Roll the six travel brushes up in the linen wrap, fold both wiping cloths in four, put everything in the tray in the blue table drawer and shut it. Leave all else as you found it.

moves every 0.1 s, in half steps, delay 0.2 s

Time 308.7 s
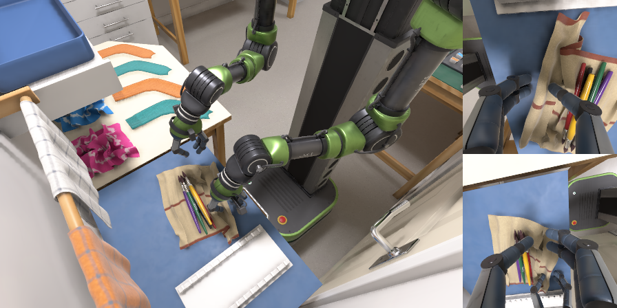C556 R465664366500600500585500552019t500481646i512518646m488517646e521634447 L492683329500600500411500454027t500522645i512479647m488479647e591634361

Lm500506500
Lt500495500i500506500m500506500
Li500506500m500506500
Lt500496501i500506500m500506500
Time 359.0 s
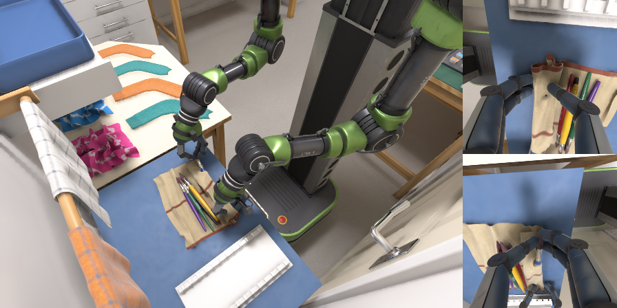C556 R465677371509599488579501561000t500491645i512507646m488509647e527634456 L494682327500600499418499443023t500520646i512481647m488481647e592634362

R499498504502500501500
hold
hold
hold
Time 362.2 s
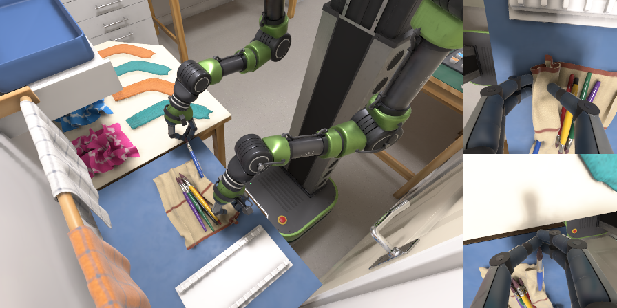C556 R455678392502600497587500549000t500495643i512504645m488503645e533633459 L494683327500600500418500443022t500520646i512481647m488481647e591634362

R491500523502504501500t500499501i500501500
R492502521503506502500m500499500
R492502521503506502500t500501499i500498499m500498499
R492500521t500502499m500497499
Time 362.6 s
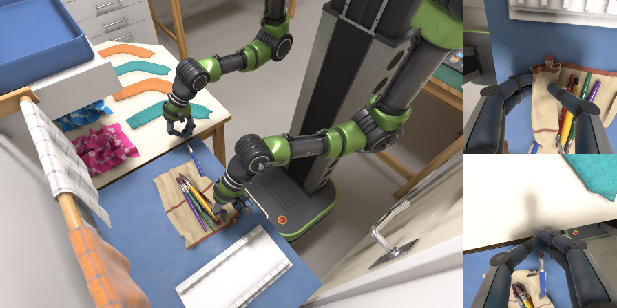C556 R453679395501600498588500547000t500494644i512505646m488504646e534633460 L494683327500600500418500443023t500520645i512481647m488481647e591634362

R492500521502504501500t500503499i500497499
R493500517502504501500t500504499i500497499m500496498
R495500514t500504498i500497499m500496498
R499500509502502501500t500501500i500499500m500498499
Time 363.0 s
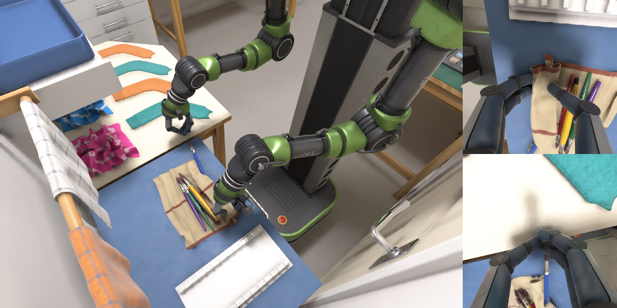C556 R451679399501600499590500544000t500494644i512504645m488503646e535633460 L494683327500600500418500443023t500520645i512481647m488481647e591634362

Rt500499501i500500501m500499500
R502498501
hold
Rt500501500 L502498501
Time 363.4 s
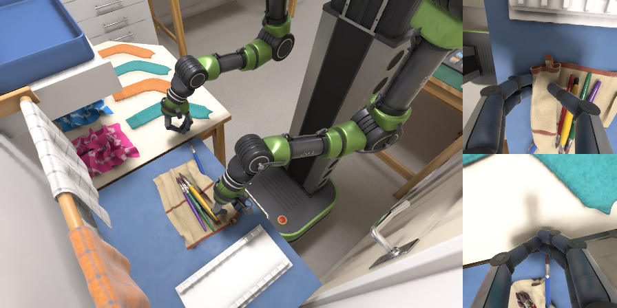C556 R451679400500600500590500543000t500494645i512504646m488503646e535633460 L494683327500600500418500443023t500520645i512481647m488481647e591634362

R505494496t500499500i500502500m500502500
R508490489t500492500i500508500m500509500
R515484476500502500500t500487501i500513500m500514500
R520480465500504500500t500488501i500513501m500514501
R525482454500506500500
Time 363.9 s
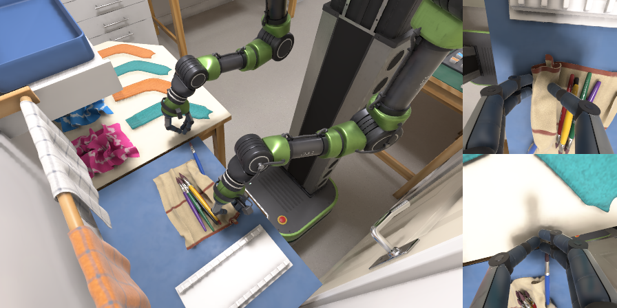C556 R452678398500600500591500543006t500487645i512510646m488510646e534633460 L494682327500600500418500443023t500521646i512481647m488481647e591634362

R531488446500506500500i500504500
R533496443500506500500
R535500441500506500500 Lt500500499
R533500443498506499500
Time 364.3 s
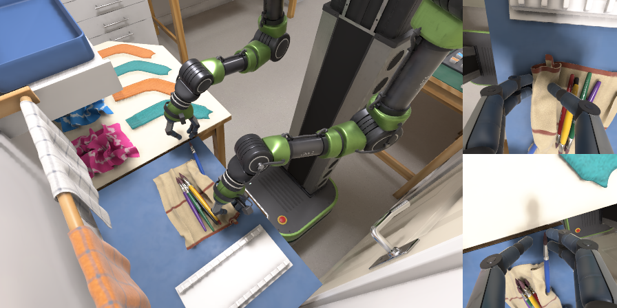C556 R456676391500600500592500540022t500480646i512519647m488519647e532633459 L494682327500600500418500443023t500521646i512481647m488481647e591634362

R531500446498506499500
R526500457 Lt500500501
R519500470500504500500 Lt500500501
R512500484
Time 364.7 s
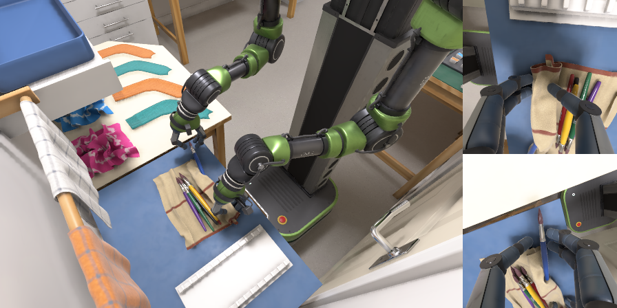C556 R462676380500600500593500536022t500480646i512519647m488519647e527634457 L494682327500600500418500443023t500520645i512481647m488481647e591634362

R506498492 L502500501
hold
hold
hold
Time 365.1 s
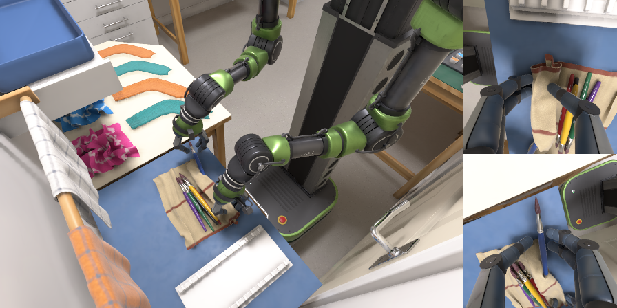C556 R464676377500600500594500535022t500480646i512519647m488519647e526634455 L494682327500600500418500443023t500520646i512481647m488481647e591634362

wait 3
R502502501496498499500
R503506502491498496500
R504510505487496491500
R504514505484496488500
R502518504487496491500
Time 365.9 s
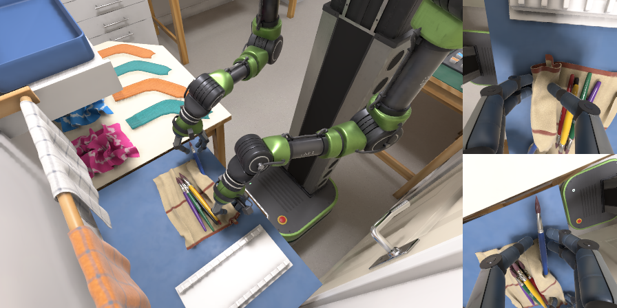C556 R464676377501600498593500536022t500480646i512519647m488519647e526634456 L494682327500600500418500443023t500520646i512481647m488481647e591634362

R503520502
R503516500
R503512500
hold
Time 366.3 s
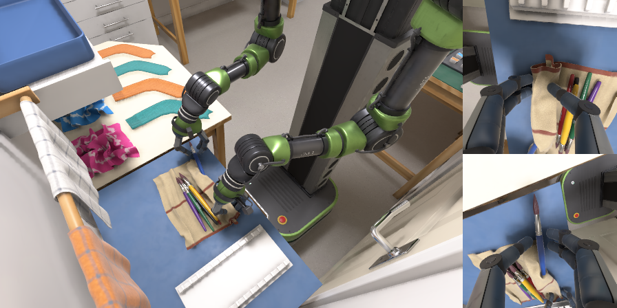C556 R464680377507599490593497538022t500480646i512519647m488519647e528634458 L494682327500600500418500443023t500520646i512481647m488481647e591634362

hold
hold
Rt500505500i500496500m500495500
Ri500495500m500494500
Rt500505500m500494500
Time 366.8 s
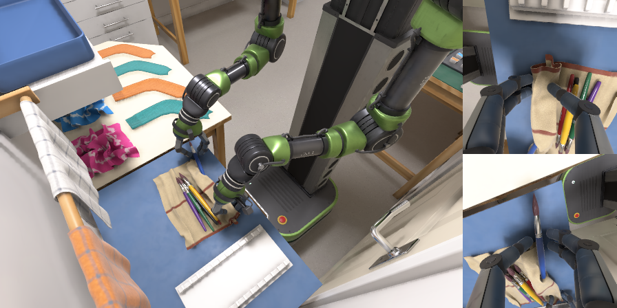C556 R464681377507599490593497538022t500480646i512519647m488519647e528634458 L494682327500600500418500443023t500520646i512481647m488481647e591634362

Rt500505500i500495500m500494500
Rt500505500i500495500m500494500
Rt500505500i500495500m500494500
Rt500505500i500495500m500494500
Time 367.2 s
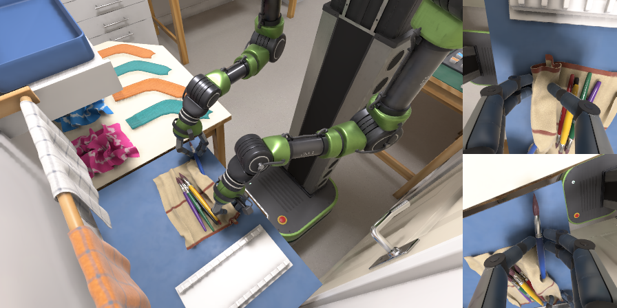C556 R464681377507599490593497538011t500486646i512514647m488513647e528634458 L494682327500600500418500443023t500520646i512481647m488481647e591634362

Rt500506500i500495500m500494499
Rt500501500i500495500m500498499
Rt500503498i500498499m500496498
Rt500506497i500497498m500494498
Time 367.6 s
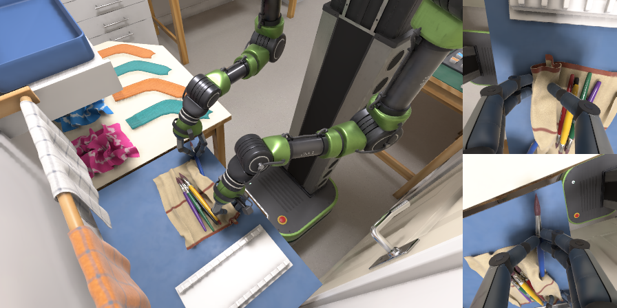C556 R464681377507599490593497538000t500491646i512508647m488508648e528634458 L494682327500600500418500443023t500520646i512481647m488481647e591634362

Rm500495498
Ri500497499m500495498
hold
Rm500495498
